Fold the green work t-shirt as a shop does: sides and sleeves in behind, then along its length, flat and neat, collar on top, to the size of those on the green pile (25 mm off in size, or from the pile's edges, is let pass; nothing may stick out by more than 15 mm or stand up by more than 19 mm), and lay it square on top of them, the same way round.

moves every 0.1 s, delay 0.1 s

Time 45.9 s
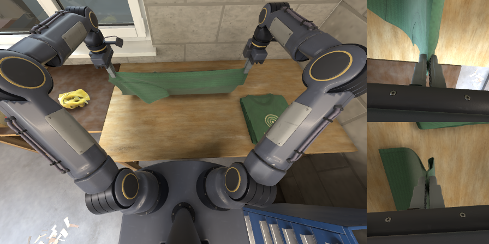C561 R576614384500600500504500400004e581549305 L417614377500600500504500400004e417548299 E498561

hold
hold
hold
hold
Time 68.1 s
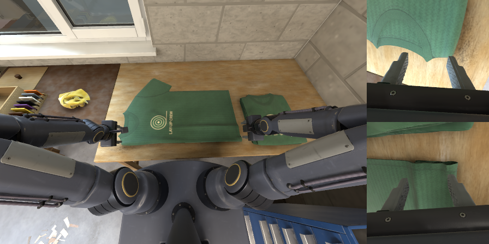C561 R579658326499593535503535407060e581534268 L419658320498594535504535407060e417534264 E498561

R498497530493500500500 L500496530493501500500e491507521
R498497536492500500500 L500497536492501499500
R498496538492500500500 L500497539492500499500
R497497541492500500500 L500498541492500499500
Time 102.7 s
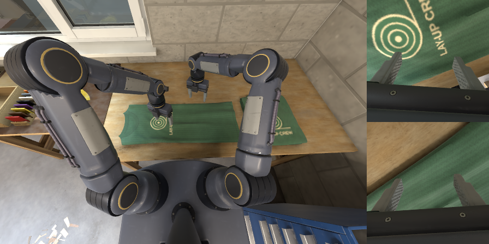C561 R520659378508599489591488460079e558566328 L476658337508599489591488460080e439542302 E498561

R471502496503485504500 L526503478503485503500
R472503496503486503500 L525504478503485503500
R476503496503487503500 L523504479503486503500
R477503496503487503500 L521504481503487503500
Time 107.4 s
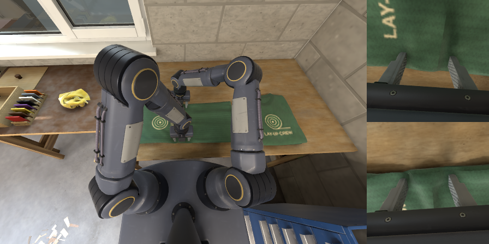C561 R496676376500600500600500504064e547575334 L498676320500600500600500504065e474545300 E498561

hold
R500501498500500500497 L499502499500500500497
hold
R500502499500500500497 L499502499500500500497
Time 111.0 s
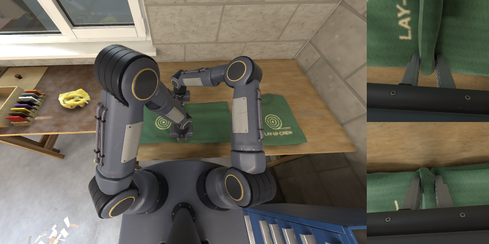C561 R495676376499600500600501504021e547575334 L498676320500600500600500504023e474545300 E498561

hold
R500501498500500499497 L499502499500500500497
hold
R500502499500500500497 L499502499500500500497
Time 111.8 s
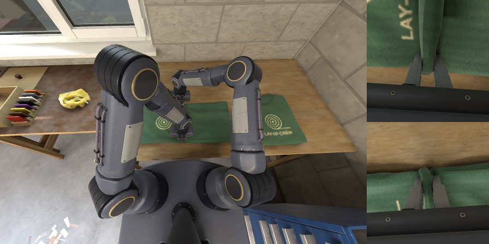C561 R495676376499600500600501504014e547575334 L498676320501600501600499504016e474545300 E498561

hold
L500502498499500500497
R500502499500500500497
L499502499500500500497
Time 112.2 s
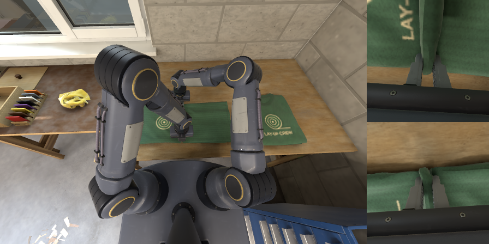C561 R495676376500600500600500504012e547575334 L498676320500600500600500504014e474545300 E498561

R501502499500500500497
L499502498500500500497
hold
L499502499500500501497
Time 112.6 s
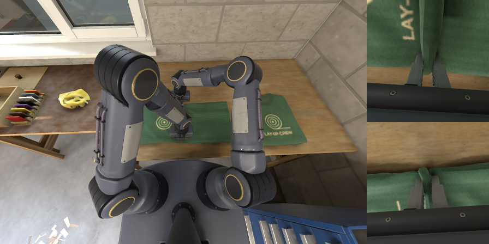C561 R495676376499600501600501504011e547575334 L498676320500600501600500504012e474545300 E498561

hold
hold
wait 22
R500502498500500499495 L500502498499500500494
R500502498500500499495 L500502498499500500494
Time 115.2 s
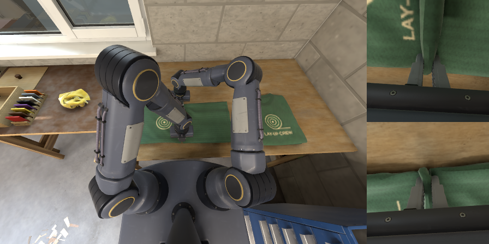C561 R495676376499600501600501504011e547575334 L498676320500600501600500504012e475545300 E498561

R500502499499500500495 L499502499500500500494
hold
hold
hold
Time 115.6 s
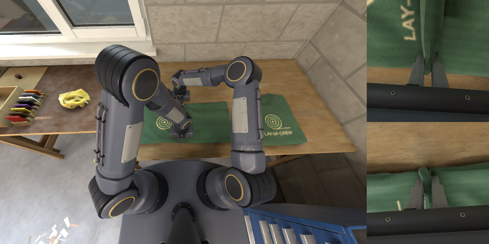C561 R495676376500600500600500503011e547575334 L498676320500600500600500504008e474545300 E498561

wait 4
R500500498 L500500498
R500495498e502496501 L500495498e499495503
R500487499e502489502 L499488498e499487504
R500479499e501481501 L499480499e499480502
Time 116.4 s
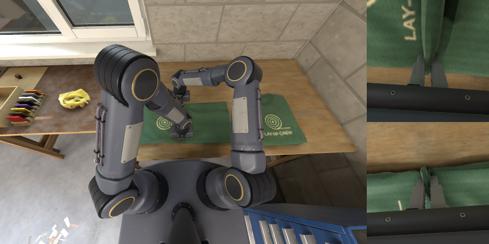C561 R495676375500600500600500504007e548575334 L498676319500600500600500504008e474545300 E498561

R500474499e500477499 L500474499e497477499
R500474499e500477499 L501474499e497477498
R500478499e500480500 L500478499e499480500
R500481499e500482501 L500481499e500482502
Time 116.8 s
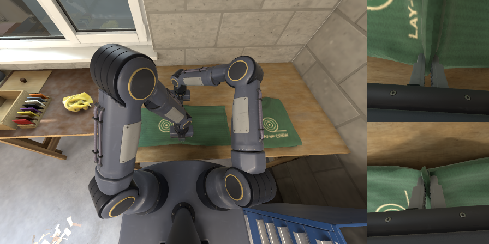C561 R496675375500600500600500503007e548575334 L498675319500600500600500504008e473545299 E498561

R500479500e500481501 L500479499e500480501
R500479499e500481501 L500479499e500480501
R500478499e500480500 L500479499e500480501
R500481499e500482501 L500481499e500482502
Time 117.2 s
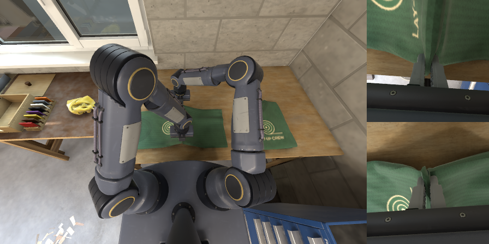C561 R496675375500600500600500504007e548575334 L498675319500600500600500504008e473544299 E498561

R500482500e499483501 L500482499e501482502
R500486499e499485502 L499486499e504485505
R499493499 L499493499e504492505
Le501499503
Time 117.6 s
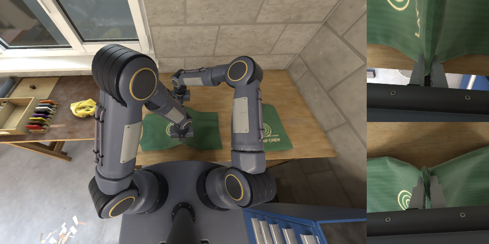C561 R496676375500600500600500504007e548576334 L498676319500600500600500504008e474545300 E498561

hold
hold
hold
hold
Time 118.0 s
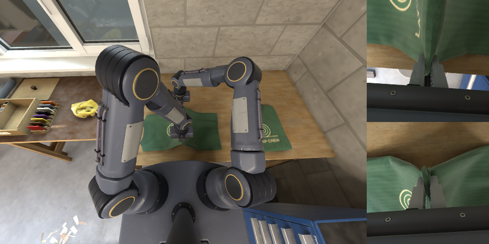C561 R495677375500600500600500503007e548576334 L498677319500600500600500504008e474546300 E498561

hold
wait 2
R500495499 L500496499
R500491499 L500491499
R500488499 L500489499
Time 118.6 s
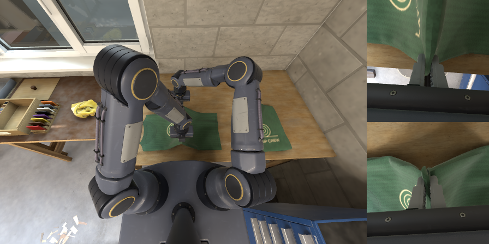C561 R496676375500600500600500503007e548576334 L498676319500600500600500504008e474545300 E498561

R500488499 L500488499
R500487499 L500487499
R500486499 L500486499
R499485499 L500485499
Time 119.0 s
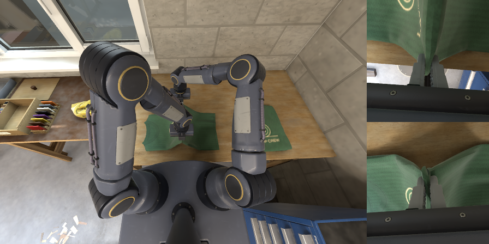C561 R496671375500600500600500503007e549573333 L498671319500600500600500504008e471542297 E498561

R499484499 L500485499
R500483499 L499484499
R500483499 L500483499
R500483499 L500483499
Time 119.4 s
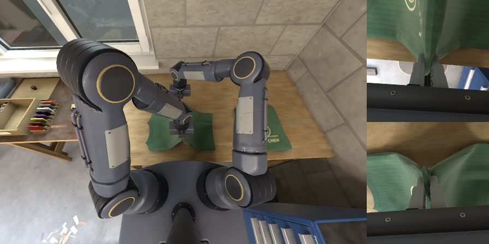C561 R496665375500600500600500503007e550570331 L498665319500600500600500504008e466539293 E498561

R500482499 L500482499
R500481499 L500482499
R500480499 L500481498
R499480499 L500481498
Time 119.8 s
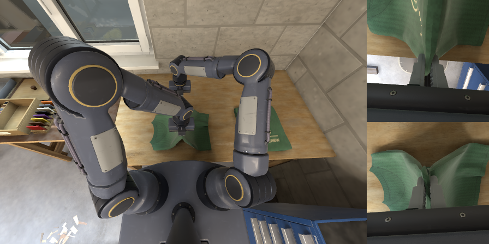C561 R496656375500600500600500504007e551566329 L498656319500600500600500504008e461536289 E498561

R500480499 L500480499
R500480499 L500480499
R500480499 L500479499
R500479499 L500480499
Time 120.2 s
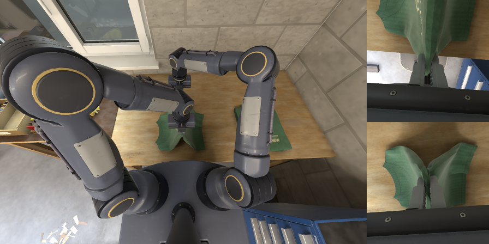C561 R496648375500600500600500503007e551563327 L498648319500600500600500504008e456533284 E498561

R500479499 L500480499
R500479499 L500479499
R500479499 L500479499
R500479499 L500480499
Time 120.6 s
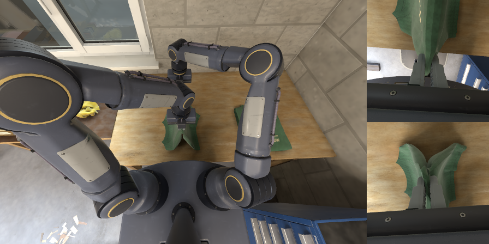C561 R496640375500600500600500504007e552560325 L498640319500600500600500504008e452531280 E498561

R500480499 L500480499
R500480500 L500480499
R500480499 L500480498
R500480499 L500480499
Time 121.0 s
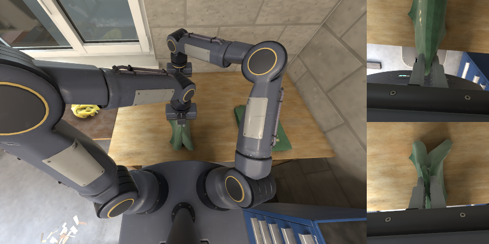C561 R496631376500600500600500503007e552557323 L498631319500600500600500504008e448530276 E498561

R500481499 L500481499
R500481499 L500482499
R500481499 L500482498
R500482499 L500482499
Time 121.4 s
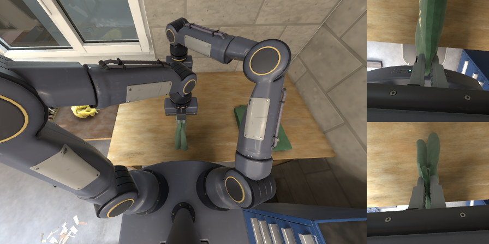C561 R496622376500600500600500503007e551555321 L498622319500600500600500504008e445529273 E498561

R500483499 L500483499
R500484499 L500484499
R500484499 L500484499
R500484498 L500485499
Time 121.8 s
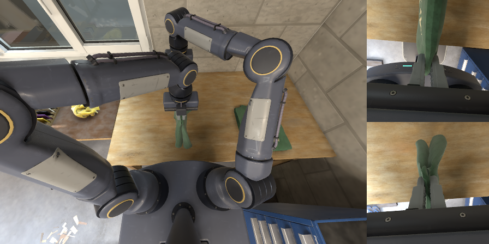C561 R496616376500600500600500503007e551554320 L498616319500600500600500504008e442529271 E498561

R500486499 L500486498
R500487499 L500487498
R500488499 L501488499
R500489499 L501489499
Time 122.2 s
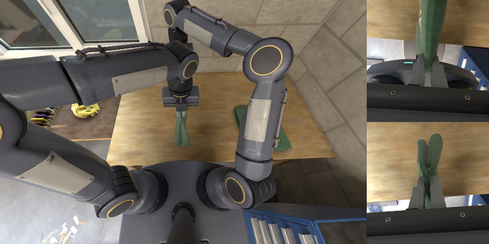C561 R496609376500600500600500503007e550553319 L498609319500600500600500504008e441529270 E498561

R500490499 L500491499
L500494498
hold
R501499499 L500499499
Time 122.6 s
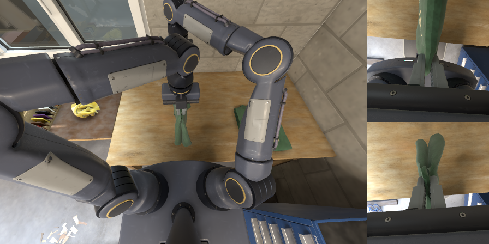C561 R496606375500600500600500503007e549552318 L498606319500600500600500504008e440529269 E498561

hold
hold
hold
hold
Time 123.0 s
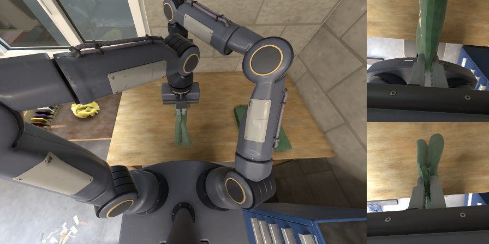C561 R496606375500600500600500503007e549552318 L498606319500600500600500504008e440529269 E498561

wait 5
B501498496
B502492485
B504484470
B506477456
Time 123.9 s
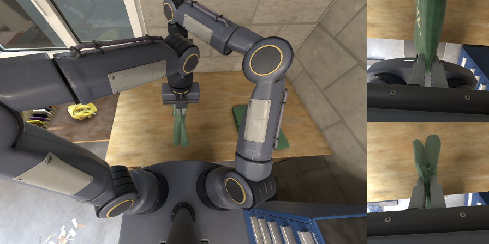C561 R496606376500600500600500503007e548552319 L498606319500600500600500504008e440529268 E498561

B508471444
B509467436
B509464432
B509462428
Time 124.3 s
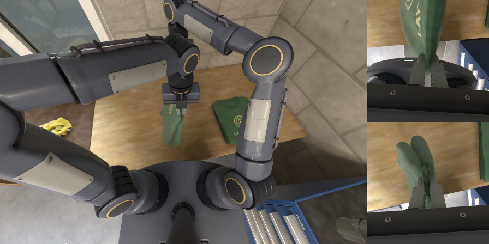C561 R496606376500600500600500503007e545552319 L498606319500600500600500504008e438529267 E498561

B509464430
B508467437
B507471445
B506478457
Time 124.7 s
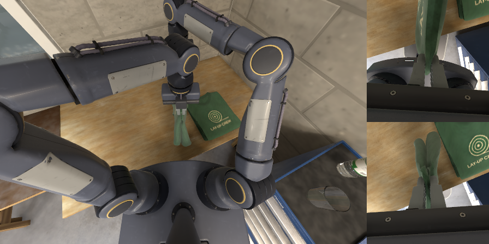C561 R496606375500600500600500503007e546552318 L498606319500600500600500504008e438529267 E498561

B505485470
B502492485
hold
hold
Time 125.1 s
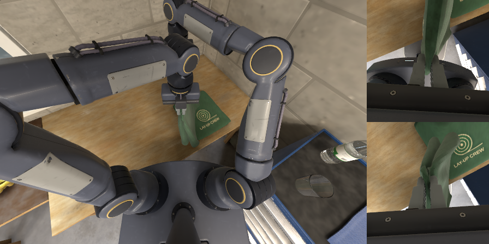C561 R495606375499600500600501504007e548552318 L497606319500600500600500504008e439529269 E498561

hold
hold
hold
R500499499
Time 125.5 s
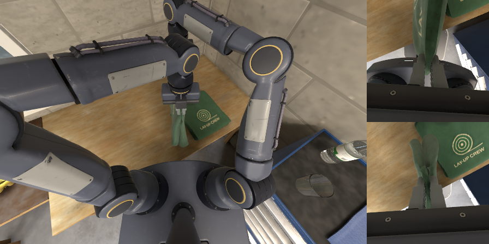C561 R496606375500600500600500504007e549552318 L498606319500600500600500504008e440529269 E498561

hold
hold
hold
hold
